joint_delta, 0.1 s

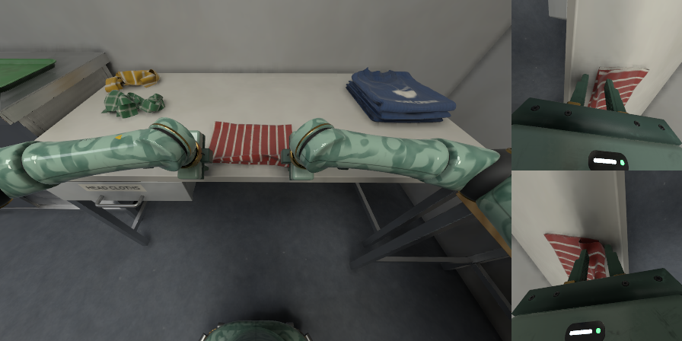R joints 92 34 -82 121 80 -113 30, 565 -107 828, 58 0 -82, -82 0 -58, 30. L joints 93 42 -84 123 78 -105 23, 568 150 827, 58 -1 -81, 81 -1 58, 30. Torso joints 169. Base. Head 0 50. Camera 225 0 1195, 64 0 -77, 0 -100 0

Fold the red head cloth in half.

R516505501513571482518500 L516505500514566479514500 B500500500
